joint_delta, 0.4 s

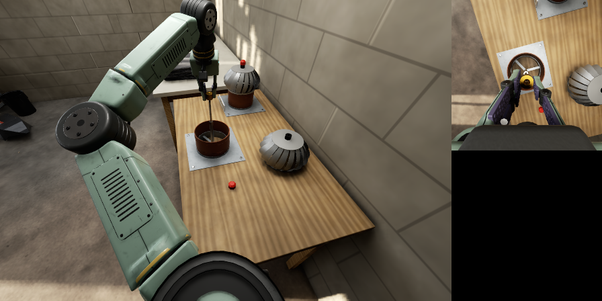R joints -40 104 70 78 87 98 147, 845 -10 1041, 27 -5 -96, -12 -99 2, 22. Torso joints 618. Base. Head -6 45. Camera 237 -8 1350, 70 -7 -71, -10 -99 0

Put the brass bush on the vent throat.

R482447520553534467480478 B500500500
